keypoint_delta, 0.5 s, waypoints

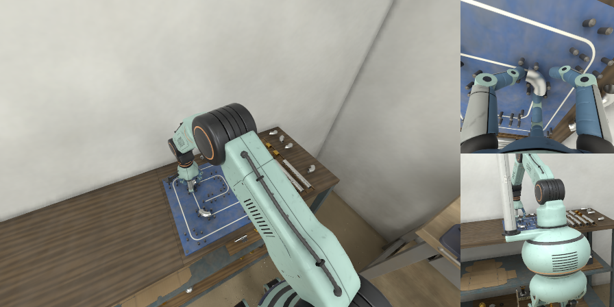R -180 701 490, 0 100 0, -22 0 98, 47, tips 0 -32 146, 27 15 146, -28 16 147. Base. Camera 1528, 0 71 70, 100 0 0

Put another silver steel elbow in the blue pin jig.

R496467508498502512497500497t500503500i497499500m505497499
